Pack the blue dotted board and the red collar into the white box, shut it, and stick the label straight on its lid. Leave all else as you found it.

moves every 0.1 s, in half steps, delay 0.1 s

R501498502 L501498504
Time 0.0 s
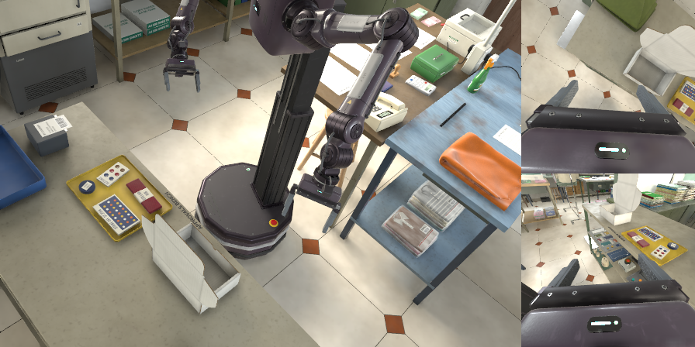C548 R479789601524535409405489470110e483706712 L580747429482592465405493530110e618639510

B501503502
B505510506
B510520511
R500500496 B514529516
B517538521
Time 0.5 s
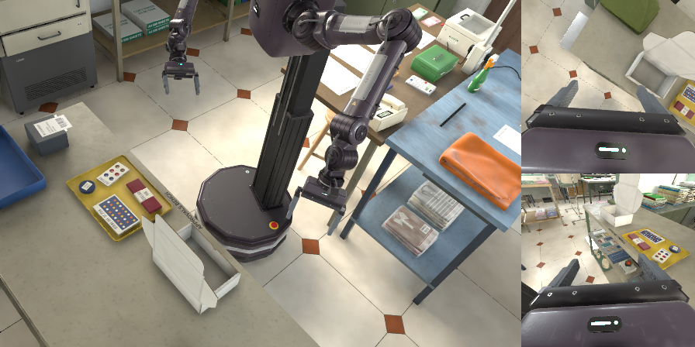C548 R478789591527535410406489468110e480706701 L585746423484592464404494527110e620639503

B521545525
B523550527
B524553529
B524555530
B525555531
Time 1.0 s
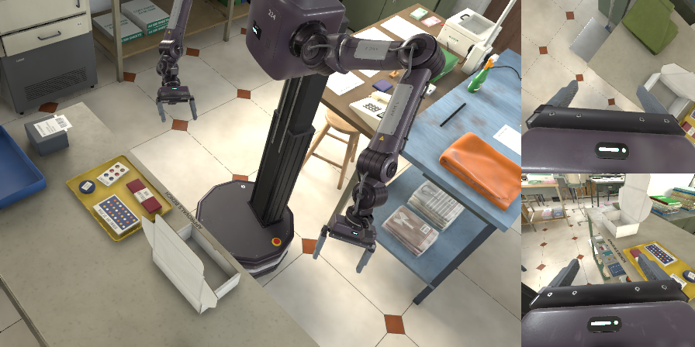C548 R481789550536535414410489458110e471705661 L605747393487592463402493517110e632639479

B524553529
B522549527
B519543524
B516535520
B513527515
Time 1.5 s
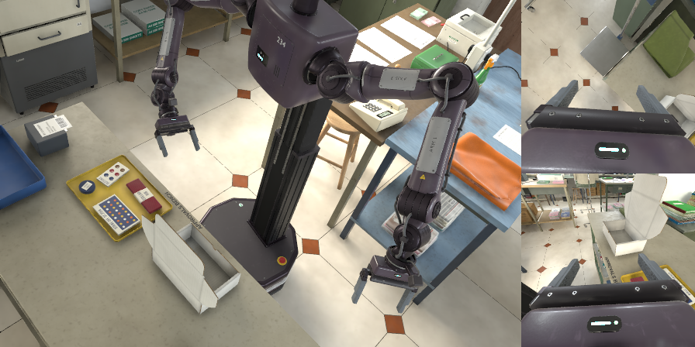C548 R488789513544535418415489449110e467705623 L627748369491592462401493507110e645638458

B509518510
B504508505
hold
hold
hold
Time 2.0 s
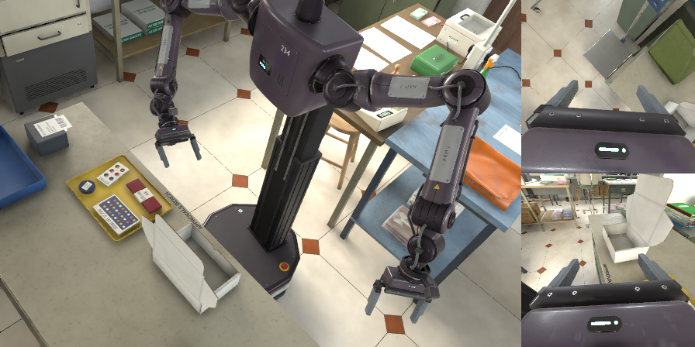C548 R490789508546535418416489448110e467705616 L631747367492592461400493506110e648638455

hold
hold
hold
hold
hold
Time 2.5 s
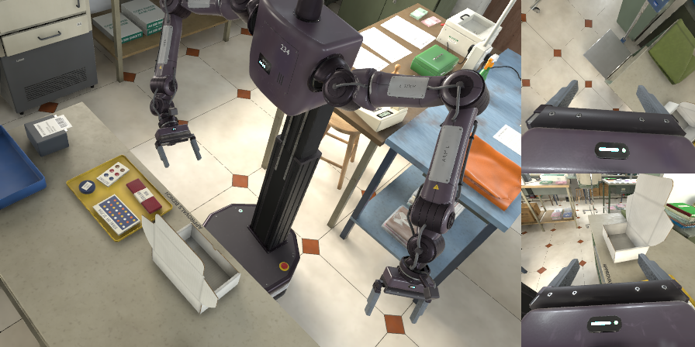C548 R490789507546535418416489448110e467706616 L631748366492592462400493506110e648639454

hold
R488506509501500502500 L490498508501496504500
R473516513503498503500 L476500510506492509500
R453526517505498502500 L458502513512488515500
R437532521508496503500 L442504517517482521500
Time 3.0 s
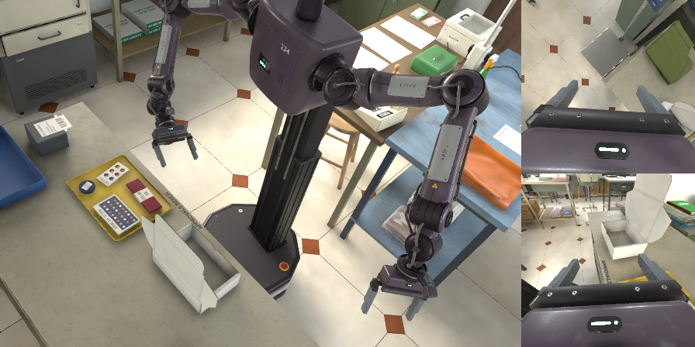C548 R484793510546538420416488447110e466706615 L626748368488593465401487499110e648640453

R423536522513494506500 L426506521521476526500
R411536520516494507500 L415506523527472530500
R406528512516494509500 L405508527532468532500
R406516503516494509496 L401508526538464530500
R412500490518494508500 L397508528542464529500
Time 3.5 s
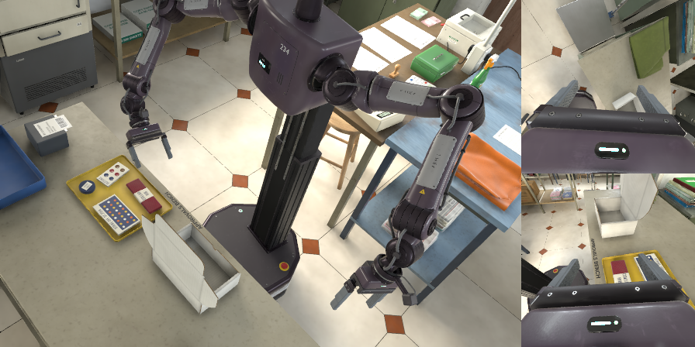C548 R460801513547551428420491441110e461705605 L602750373469594485413466465110e648649447

R419484480519492510490 L394506527543466528500
R427466469519492510500 L397506528544466525500
R434454459519492510500 L399506527546466523500
R446442450516494509500 L405504527544470519500
R457432446516494507500 L413504526543474515500
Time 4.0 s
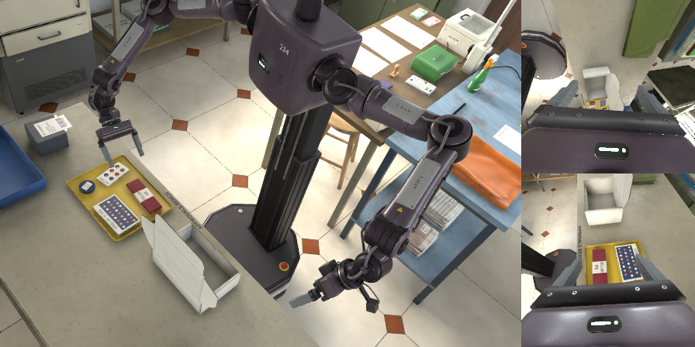C548 R440791503547566441425495434100e454696588 L573752380449586510438472427110e644663436

R466430447514494507500 L423502524539476512500
R472426445514494507500 L429502522536480509500
R480432450511496506500 L439502520533484506500
R486438454508496503500 L448500516528486506500
R491452467505496502500 L465500514519490505500
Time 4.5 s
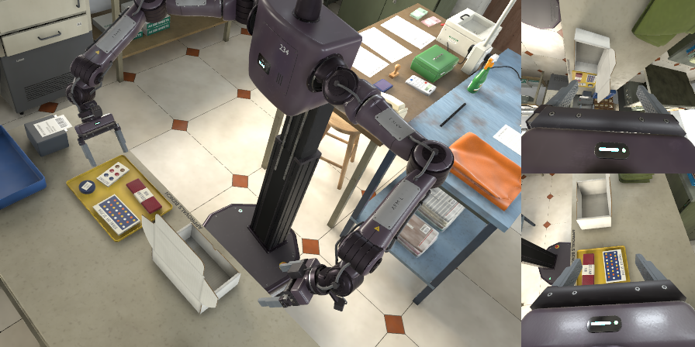C548 R433773488546574452428499430100e452684572 L555754384439574527455495411110e636676429

R496466478503498503500 L477498511512494504500
R500482494503500501500
R501494502
L500498506500500500500
hold
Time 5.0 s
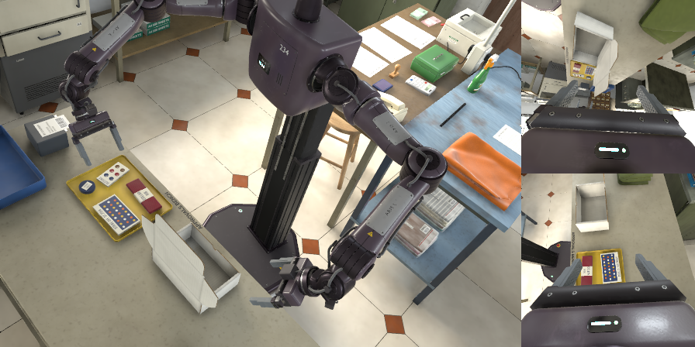C548 R432768484546576454429500430100e453681569 L552754385437572530457500410110e634678428

hold
hold
L501498504
R502498506
R503498507
hold
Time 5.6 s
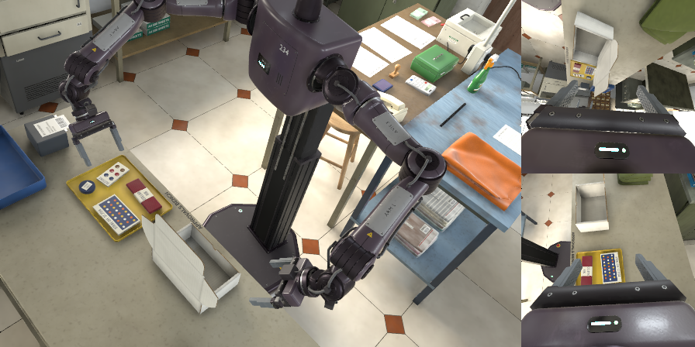C548 R432769484546576454429500430100e453681569 L552754385437572530457500410110e634678427

hold
hold
R503500503 L501500504
R503508503e501512491 L501508504e494516496
R501520504e501524491 L502520506e495528498
R501530504e501536491 L500528504e495540498
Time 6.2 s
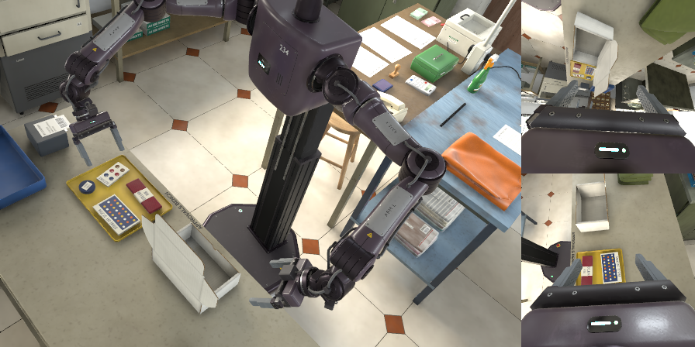C548 R433770485546576454429500430100e453684569 L552755385437572530457500410110e634680427

R501538504e501544491 L500538504e494548496
R501546504e503548490 L500546504e494552496
R501554504e504554488 L501554504e492554497
R501548504e502550488 L501548504e494552496
R501544504e503548490 L502544506e494550496
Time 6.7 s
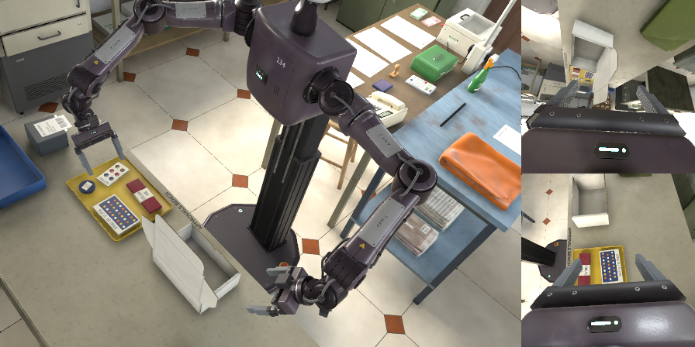C548 R433783485546576454429500430100e453696569 L552768385437572530457500410110e634693427

R501538504e501544491 L502538506e495546498
R501540504e503542490 L502538506e495546498
R501540504e503544490 L500538504e494548496
R501538504e501544491 L500538504e494548496
R501538504e501542491 L501538504e495548498
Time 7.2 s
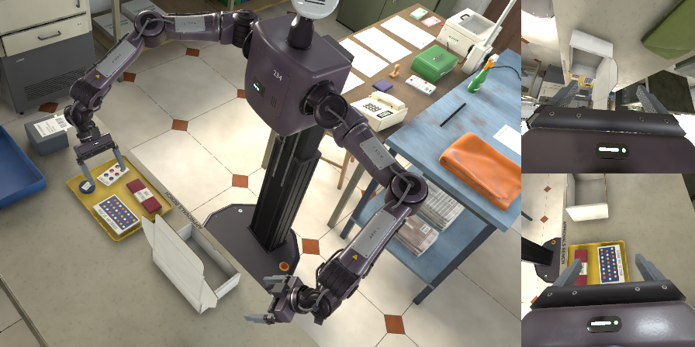C548 R433794485546576454429500430100e453708569 L552780385437572530457500410110e634704427

R501540504e501542491 L501538504e495546498
R501536504e501542491 L502538506e495546498
R501536504e501542491 L500534504e495544498
R501536504e501540491 L501536504e495544498
R501538504e503542490 L499536503e494544496
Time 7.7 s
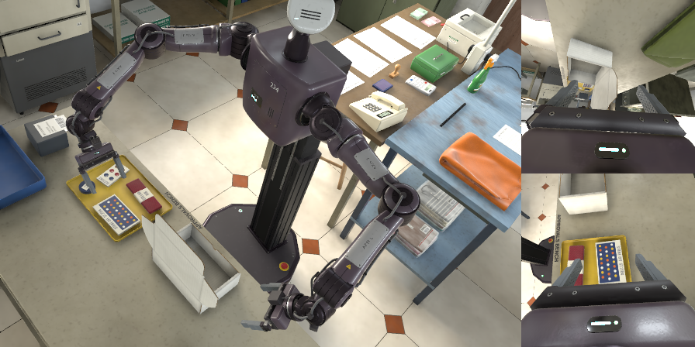C548 R432805485546576454429500430100e453718569 L552791385437572530457500410110e634715427

R501536502e501540491 L500534504e495544498
R501538502e501542491 L501536504e497546497
R503538503e502544493 L501538504e497548497
R501534504e500542496 L501534504e497546497
R501524504e500532496 L502524506e497540499
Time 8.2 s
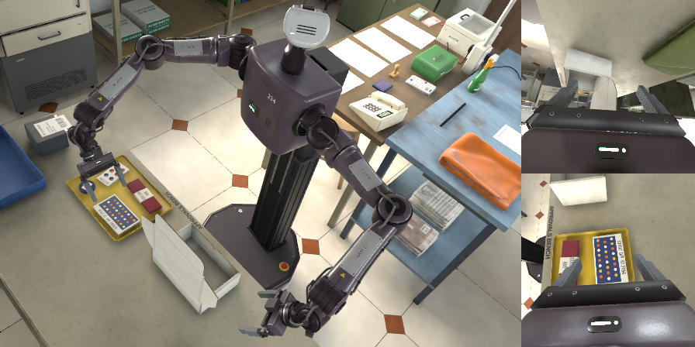C548 R433816485546576454429500430100e453729569 L552801385437572530457500410110e634726427

R501512502e502520493 L500510504e497526497
hold
R501500504
hold
hold
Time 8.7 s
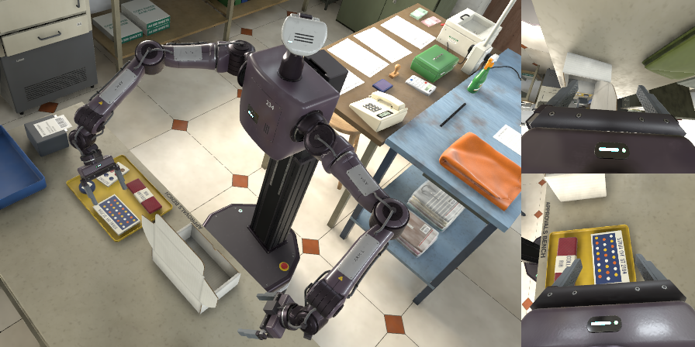C548 R433819485546576454429500430100e453732569 L552804385437572530457500410110e634728427

hold
R507514497500498500500 L501500504
R515530490500496500500
R521542483500494500500
R523550482
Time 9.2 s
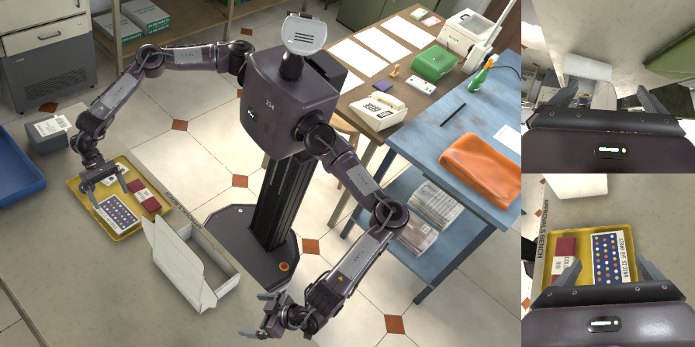C548 R435824482547576455431500428100e454735565 L552804385437572530457500410110e634728427

R520548486498498501500
R515542490498498501500
R510534494
R509526496
R506514500
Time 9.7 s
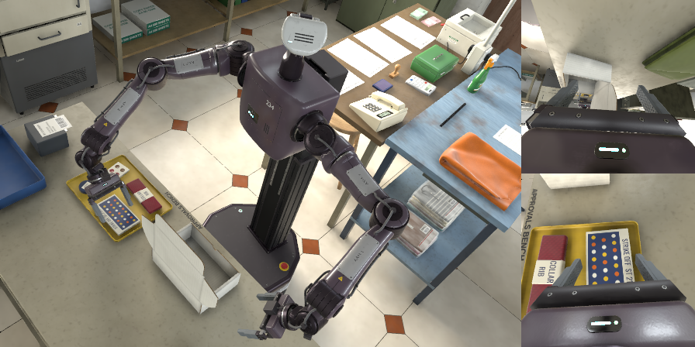C548 R439835479548576456432500427100e456742559 L552804385437572530457500410110e634728427

hold
hold
R500498504500500500475
hold
hold
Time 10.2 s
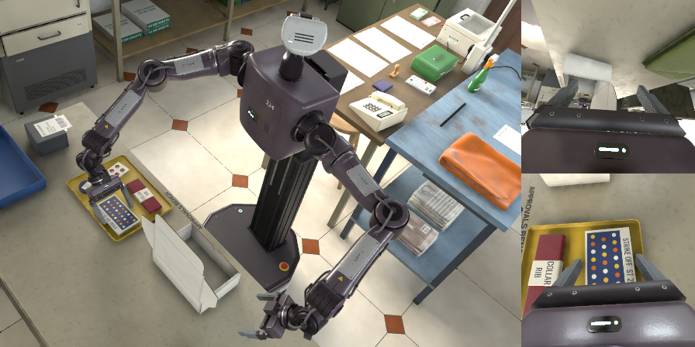C548 R439836479548576456432500427095e456742559 L552804385437572530457500410110e634728427

hold
hold
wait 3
R505480502
R513458501
R525434499
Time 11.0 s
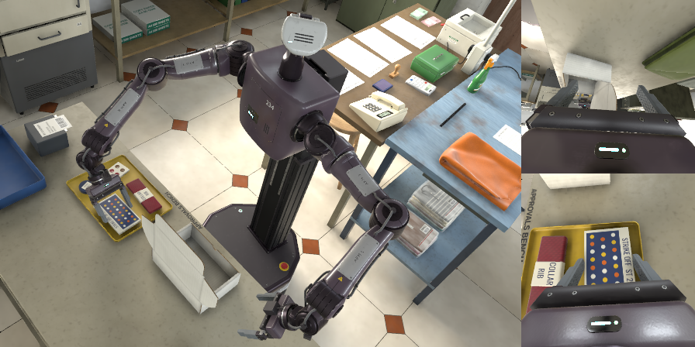C548 R440832478548576455432500427089e455739562 L552804385437572530457500410110e634728427

R543420496500500500500
R565422491500502500500
R585434486500504500500
R595454484499504498500
R597468483499504498500
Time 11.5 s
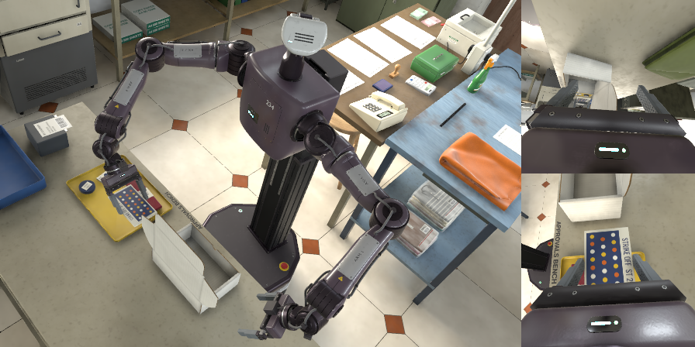C548 R459814475546576454430500429089e452731575 L552804385437572530457500410110e634728427

R583480486
R561484491
R535492497
R515496500500502500500
hold
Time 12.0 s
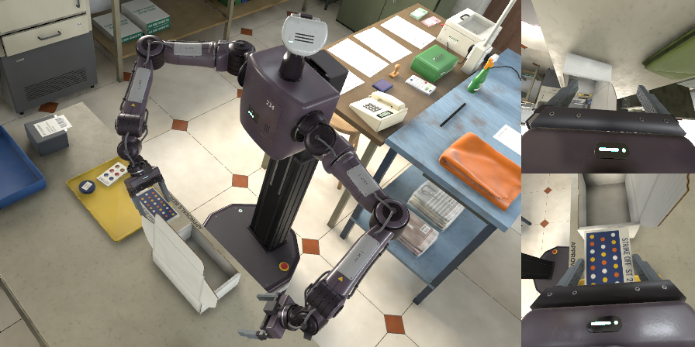C548 R473811472545576454429500430089e452732576 L552804385437572530457500410110e634728427

R501498504
hold
hold
R512500491
R525500475
R541500456501498502500
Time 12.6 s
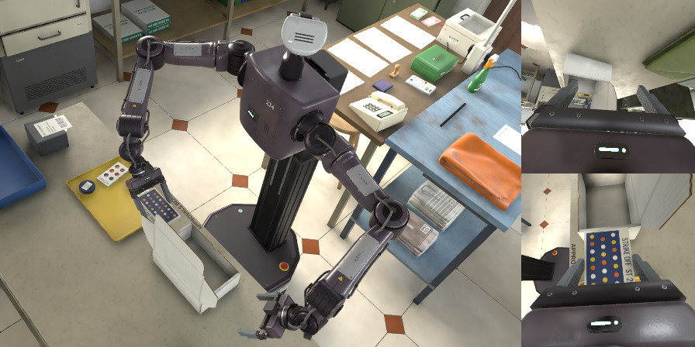C548 R475811470545576454428500430089e452732574 L552804385437572530457500410110e634728427

R553500443503498503500
R562500434
R568500432501500502500
R572500431
R572500433
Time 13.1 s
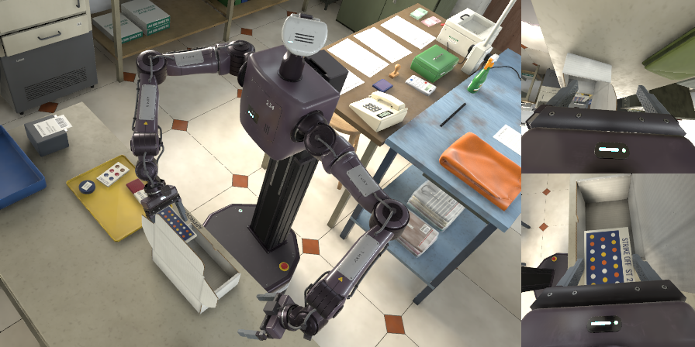C548 R492812451545578456429500429089e457735555 L552804385437572530457500410110e634728427

R570502433
R569504434
R561522441
R549542455
R528558474
